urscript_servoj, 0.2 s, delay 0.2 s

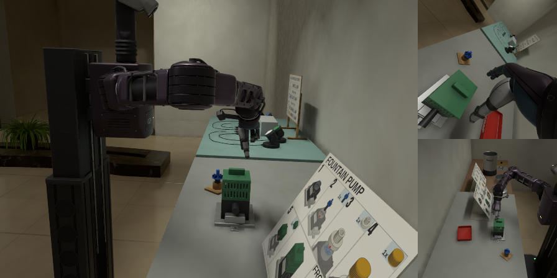R joints 101 52 -104 119 105 -45 -31, 424 -66 216, 13 0 -99, 2 100 1, 81, tips 13 -11 103, 20 89 104, 5 90 105, -8 34 56, -18 33 51. Torso joints 684. Base. Camera 328 -1035 473, -2 97 -23, 100 2 3
servoj([1.7666, 0.9026, -1.8210, 2.0748, 1.8308, -0.7904, -0.5381])
rq_move(0)
set_thumb([0.013, -0.011, 0.103])
set_index([0.020, 0.089, 0.104])
set_middle([0.005, 0.090, 0.105])
set_ring([-0.008, 0.034, 0.056])
set_little([-0.018, 0.033, 0.051])
set_torso([0.684])
set_base([0.000, 0.000, 0.0000])

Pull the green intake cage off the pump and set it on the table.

servoj([1.7471, 0.9069, -1.8106, 2.0829, 1.9071, -0.8424, -0.4981])
set_thumb([0.013, -0.010, 0.103])
